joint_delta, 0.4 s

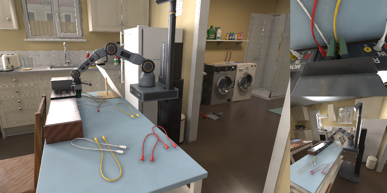R joints 15 58 72 -1 50 -15, 604 -144 48, -1 -1 -100, -1 100 -1, 11. Torso joints 528. Base. Camera 659 1391 472, -37 -89 -28, -92 38 1

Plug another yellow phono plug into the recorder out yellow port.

R500500501500500500515 B500500500
